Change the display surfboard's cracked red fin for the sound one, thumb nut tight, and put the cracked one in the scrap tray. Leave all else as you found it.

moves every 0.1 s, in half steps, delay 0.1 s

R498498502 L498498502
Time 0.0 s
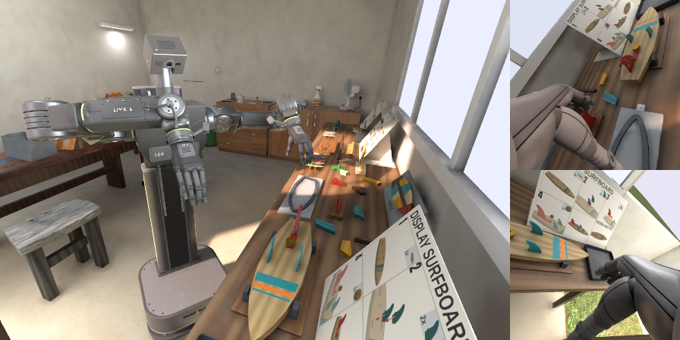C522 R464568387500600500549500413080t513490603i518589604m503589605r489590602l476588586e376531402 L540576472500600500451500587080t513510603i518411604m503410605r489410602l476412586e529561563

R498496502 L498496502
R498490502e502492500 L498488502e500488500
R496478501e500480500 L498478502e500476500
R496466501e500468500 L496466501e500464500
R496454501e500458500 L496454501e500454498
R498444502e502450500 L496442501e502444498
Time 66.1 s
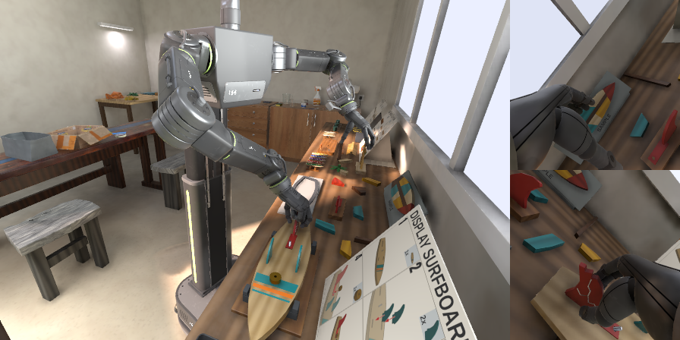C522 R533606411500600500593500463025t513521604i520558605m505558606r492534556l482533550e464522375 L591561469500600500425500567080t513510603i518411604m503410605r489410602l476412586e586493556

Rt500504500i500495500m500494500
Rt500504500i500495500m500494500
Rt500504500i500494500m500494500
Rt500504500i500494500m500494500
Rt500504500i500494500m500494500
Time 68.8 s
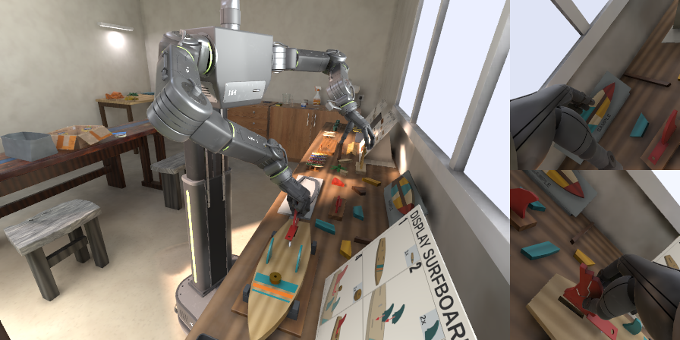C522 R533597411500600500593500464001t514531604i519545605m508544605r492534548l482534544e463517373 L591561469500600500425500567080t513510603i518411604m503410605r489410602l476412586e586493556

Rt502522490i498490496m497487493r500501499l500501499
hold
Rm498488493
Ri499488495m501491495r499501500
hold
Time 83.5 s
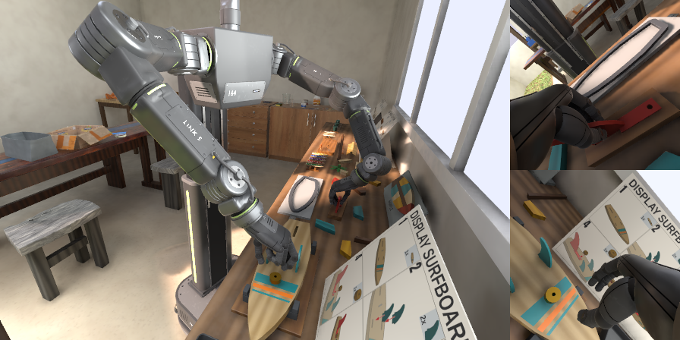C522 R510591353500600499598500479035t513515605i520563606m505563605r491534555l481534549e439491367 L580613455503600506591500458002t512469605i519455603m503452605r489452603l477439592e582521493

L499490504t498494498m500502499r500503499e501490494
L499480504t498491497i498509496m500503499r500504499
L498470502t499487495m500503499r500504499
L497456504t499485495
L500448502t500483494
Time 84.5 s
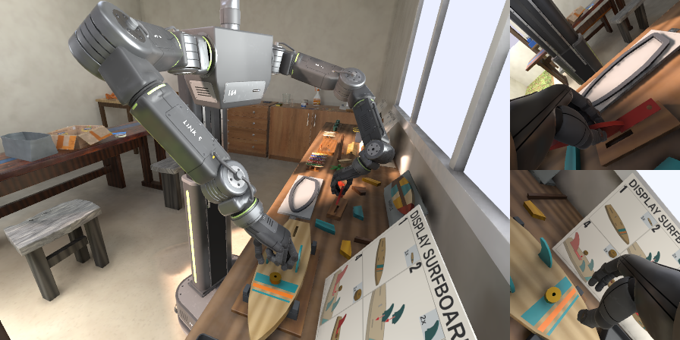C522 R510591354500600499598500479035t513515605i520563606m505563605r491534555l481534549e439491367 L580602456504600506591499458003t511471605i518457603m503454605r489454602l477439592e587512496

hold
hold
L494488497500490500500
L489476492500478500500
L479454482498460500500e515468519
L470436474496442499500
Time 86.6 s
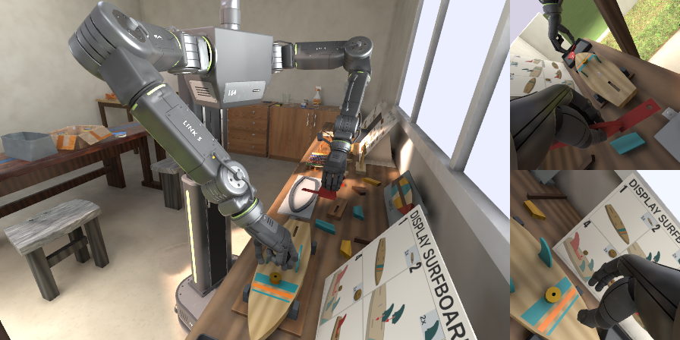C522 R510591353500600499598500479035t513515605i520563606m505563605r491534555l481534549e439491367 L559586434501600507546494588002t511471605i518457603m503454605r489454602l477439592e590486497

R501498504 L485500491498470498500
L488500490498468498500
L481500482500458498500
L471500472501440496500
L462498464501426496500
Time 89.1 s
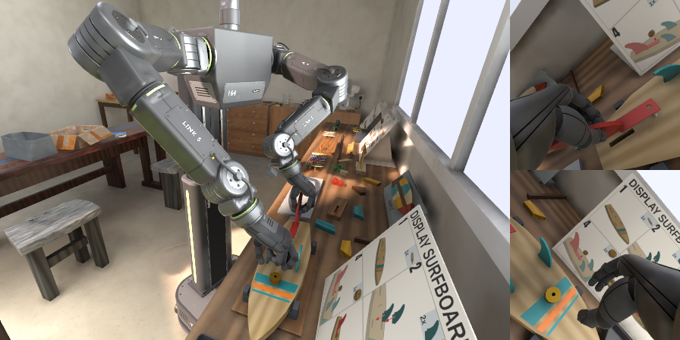C522 R510591353500600499598500479035t513515605i520563606m505563605r491534555l481534549e439491367 L533594408490599508405488530002t511471605i518457603m503454605r489454602l477439592e559511461

L494522501
L497516504504498501500
L501512506
L502508509
L502508509496500501500
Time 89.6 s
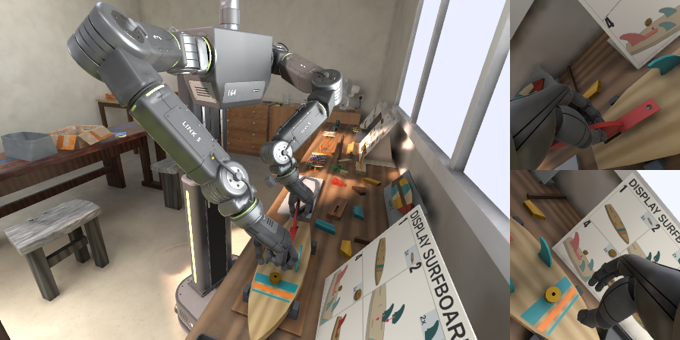C522 R510591353500600499598500479035t513515605i520563606m505563605r491534555l481534549e439491367 L531599408490599513405486527002t511471605i518457603m503454605r489454602l477439592e556513459

L502512509493500503500e512518514
L502516509489500504500e515526519
L502520509487500506500e518530524
L502522509485500505500e516530525
L502524509485500505500e514532525
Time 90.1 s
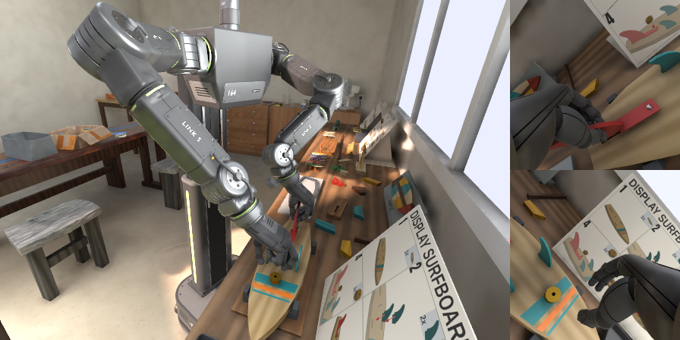C522 R510591353500600499598500479035t513515605i520563606m505563605r491534555l481534549e439491367 L532602409488599508405486528002t511471605i518457603m503454605r489454602l477439592e558517462

L500522508e508530522
L501518506491500502500e506528520
hold
L499504504496500501500
hold
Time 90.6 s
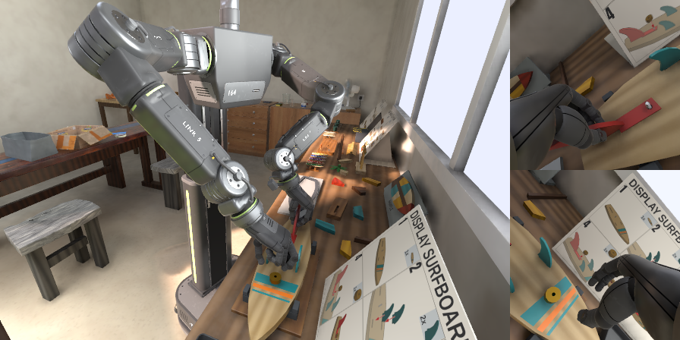C522 R510591353500600499598500479035t513515605i520563606m505563605r491534555l481534549e439491367 L532606409485599501405485529002t511471605i518457603m503454605r489453602l477439592e560522466

hold
hold
Rt500501500m500499501 Lt499498499i499504498m500499500r500499500
Rm500499501 Lt501500500i500501500m500501500r500501500e499510504
Rm500499500 Lt500501500i500499500m500499500r500499500l500499500
Lt500501500i501498500m500498500r500498500l500498500
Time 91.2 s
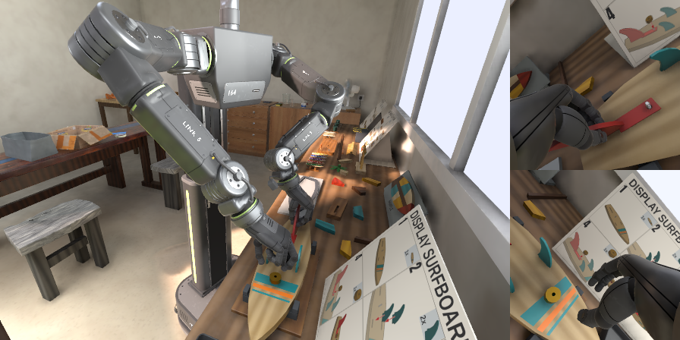C522 R510591353500600499598500479034t513516605i520563606m505563606r491534555l481534549e440491367 L532606409485599500405485529004t511472605i518457603m503454605r489453602l477439592e561523467

Lt500501500i500497500m500497500r500497500l500497500
Lt500502499i500497500m500497500r500497500l500496500
Lt501507499i500489501m500491500r500491500l501494500
Lt501509499i500485502m500488500r500488500l500490500
Li500488502l500493500
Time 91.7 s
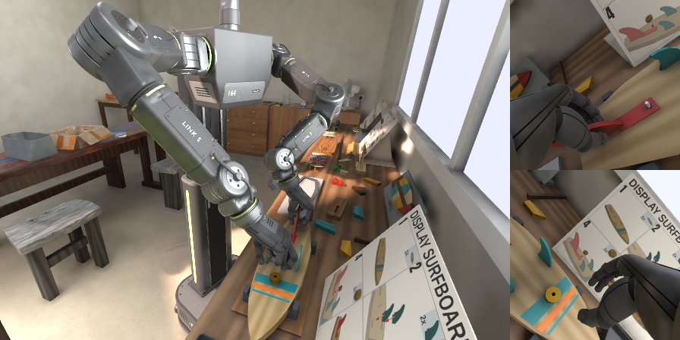C522 R510591353500600499598500479034t513516605i520563606m505562605r491534555l481534549e439491367 L532606409485599500405485529012t511475605i518451603m503449605r489449602l476434592e561524467

Lt501504500i499495501l500498500
Li499499500l501503500
Ll500504500
Ll500504500
Ll500504500e497512506
Ll500504500
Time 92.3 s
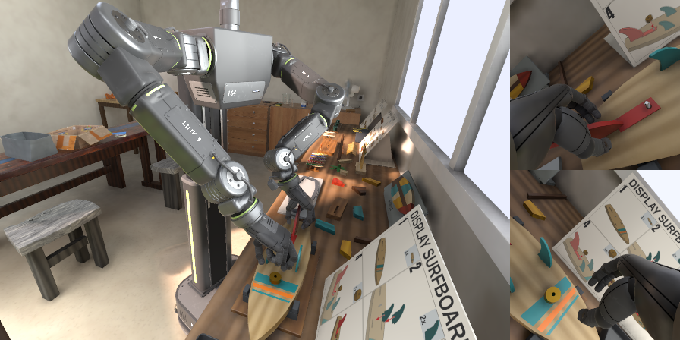C522 R510591353500600499598500479034t513516605i520563606m505562605r491534555l481534549e439491367 L532606409485599500405485529030t512483604i517440605m503439605r489439602l477432592e561524467

Ll500504500e498520512
L501492504
L501478504e507488497
L501460504e513462486
L500442502e516438479
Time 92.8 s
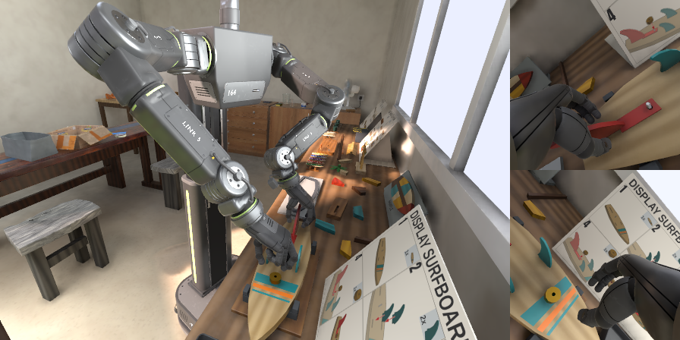C522 R510591353500600499598500479034t513516605i520563606m505562605r491534555l481534549e440491367 L532604410485599500405485529030t512483604i517440605m503439605r489439602l476437592e561525469

L510432514500506500500e529426487
L525428531500514498500e546424507
L548432560501524496500e570426538
L569438588501536494500e589428570
R501500506 L585442610501546492500e600424598
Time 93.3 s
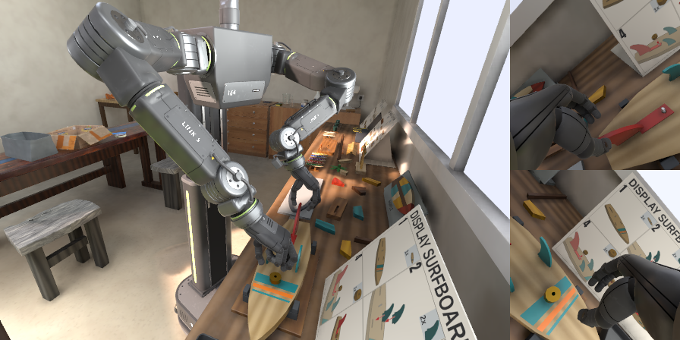C522 R510591353500600499598500479034t513516605i520563606m505562605r491534555l481534549e440491367 L537591415486599500408487537030t512483604i517440605m503439605r489439602l477437592e569512469

R502502511500504500500 L595446622500550492500e599416621
R505510517500508500500 L598448626500552492500e590416639
R507518528500514500500e483538503 L600448629500554492500
R510524534500518498500e477554506 L598448628500554492500e568446700
R511526539500520498500e478562508 L598448630497554493500e546476741
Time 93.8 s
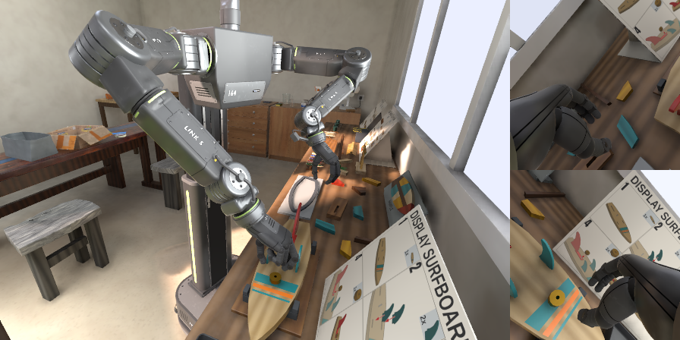C522 R511593356500600500597500474034t513516605i520563606m505562605r491534555l481534549e439494367 L557580439493600503426493567030t512483604i517440605m503439605r489439602l477437592e588495493

R510522534500520500500e486552508 L596450628497552493500e515496763
R507516528500516500500 L594452626495552493500e479502763
R505510519 L581458609495544495500e455506728
L562468583495534495500e450508670
R500502502500502498500 L539478552494522497500e460506604
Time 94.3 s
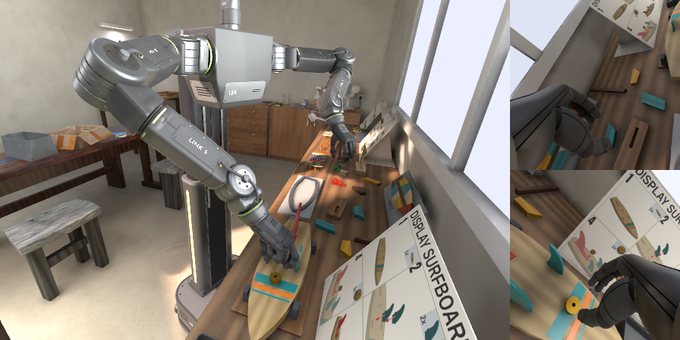C522 R513597362500600500593500463034t513516605i520563606m505562605r491534555l481534549e435503368 L576570463499600501454498589030t512483604i517440605m503439605r489439602l477437592e591492543

L521488526e476504550
hold
hold
hold
hold
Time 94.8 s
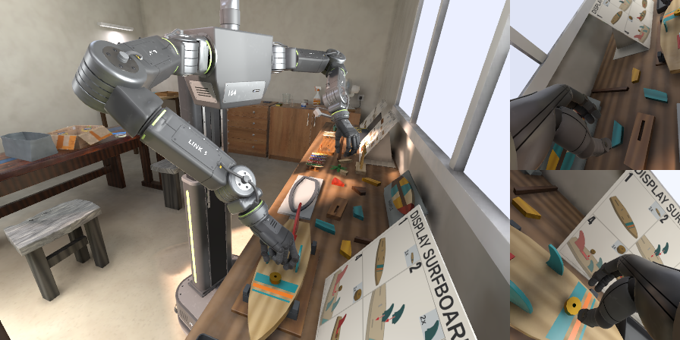C522 R513598362500600500593500463034t513516605i520563606m505562605r491534555l481534549e435504369 L580568467500600500461500592030t512483604i517440605m503439605r489439602l477437592e585493557

hold
hold
hold
R498500502
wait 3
R498506502
R498514502
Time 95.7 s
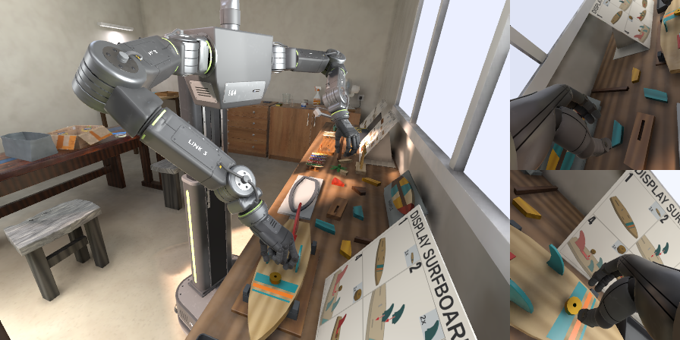C522 R513598362500600500593500463034t513516605i520563606m505562605r491534555l481534549e435504369 L580568467500600500461500592030t512483604i517440605m503439605r489439602l477437592e585493557

R498526502
R498536502
R500544502
R498544502
R498538502
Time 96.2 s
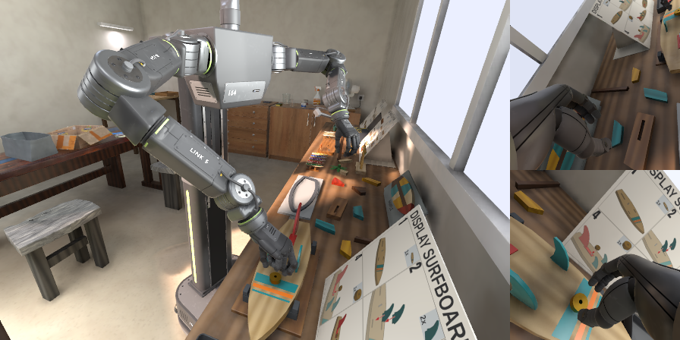C522 R513603362500600500593500463034t513516605i520563606m505562605r491534555l481534549e436508369 L580568467500600500461500592030t512483604i517440605m503439605r489439602l477437592e585493557

R498532502
R498522502
R500514502
hold
hold
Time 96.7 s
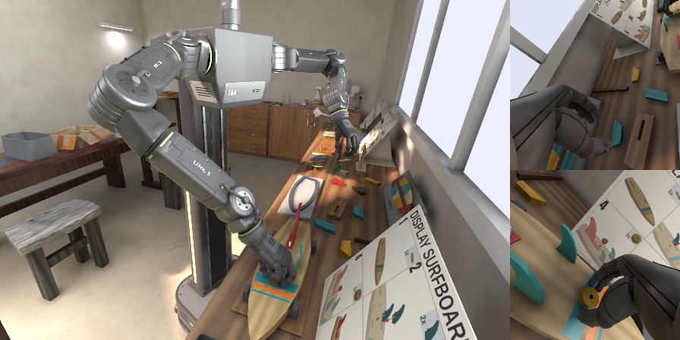C522 R513610362500600500593500463034t513516605i520563606m505562605r491534555l481534549e438513370 L580568467500600500461500592030t512483604i517440605m503439605r489439602l477437592e585493557

R498500502
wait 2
Rt500506500i500494500m500495500l501499501
hold
Rt500506500i500494500m500495500
R498498502500498502500t500505500i500493500m500495500
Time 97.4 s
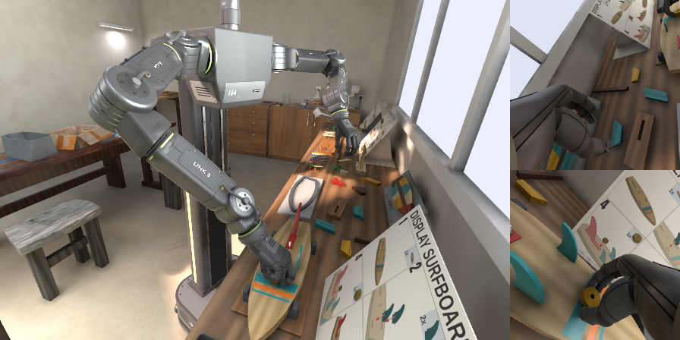C522 R513610362500600500593500463026t513520605i520559606m505559605r491534555l482533550e438513370 L580568467500600500461500592030t512483604i517440605m503439605r489439602l477437592e585493557

Rt500500499i500493500m500495500
Rt500504499i500497499m500498499
Rt501513497i499495498m500497498r500500499l500500498
Rt502521494i499494497m500495497r500500498
Rt502520494i499492497m500493497l501500498
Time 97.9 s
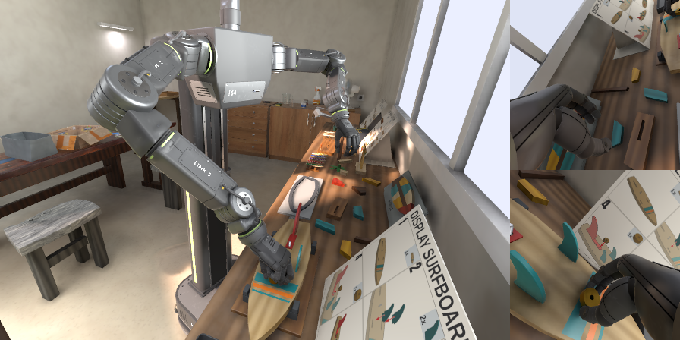C522 R513610362499600500593501464021t512521605i520555606m505555605r491534555l482533550e438513370 L580568467500600500461500592030t512483604i517440605m503439605r489439602l477437592e585493557

Ri498489497m499492497r500500498l501501498
Rm499491497r500500498
R500498502r500500498l500500498
R500492502m500492497r500500498l500500498
R500482502
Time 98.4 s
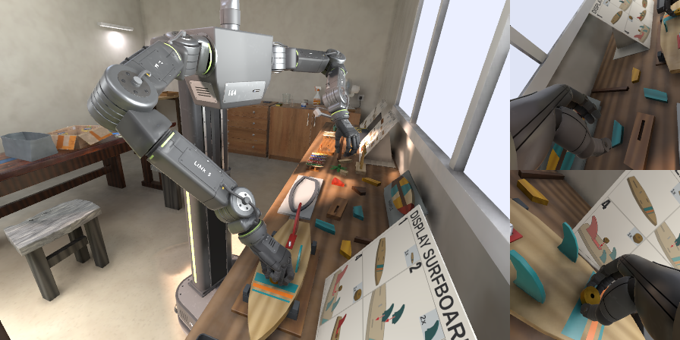C522 R513610362499600500593501464019t513523604i520556606m505555605r491534552l482533547e438513370 L580568467500600500461500592030t512483604i517440605m503439605r489439602l477437592e585493557

R500464502r500500498l500501498
R501452506500498500500
R504450521500492500500r500501498l500501498
R511456539500486500500
R521470563500476500500e520478494
